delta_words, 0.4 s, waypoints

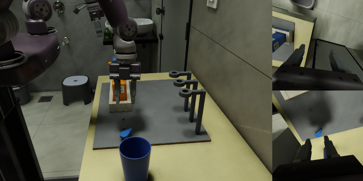R -42 356 609, -3 98 -17, 100 3 -4, 39. L -203 261 1162, 14 99 3, -17 0 99, 73. Base. Camera 1420, -1 47 88, 100 2 0

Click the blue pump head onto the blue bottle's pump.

R right 3 down 66 near 34 tipnear 9 cw 34 tipleft 2 L right 0 tipaway 0 B500500500
